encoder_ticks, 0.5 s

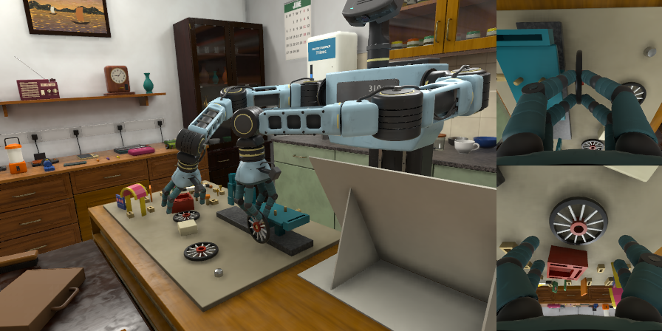R joints 92 46 -112 79 -105 85 -142, 541 -374 66, 0 -40 -91, 100 -2 0, 99, tips 18 -58 131, 19 58 131, -19 58 131, -19 -58 131. L joints 84 0 -87 62 -95 91 59, 507 -45 112, -4 1 -100, 100 -5 -4, 1, tips 19 8 131, 19 -9 131, -19 -9 131, -19 9 131. Torso joints 711. Base. Camera 969 525 404, -60 -77 -23, -78 62 -6
3098,2568,778,2952,858,3010,433,99,18,-58,131,19,58,131,-19,58,131,-19,-58,131,2999,2053,1056,2759,962,3078,2718,1,19,8,131,19,-9,131,-19,-9,131,-19,9,131,711,0,0,2048

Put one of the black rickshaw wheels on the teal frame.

3098,2568,778,2952,858,3010,433,99,18,-58,131,19,58,131,-19,57,131,-19,-57,131,2996,2074,1055,2815,962,3081,2753,0,19,-7,123,19,15,116,-19,14,117,-19,-14,118,711,0,0,2048
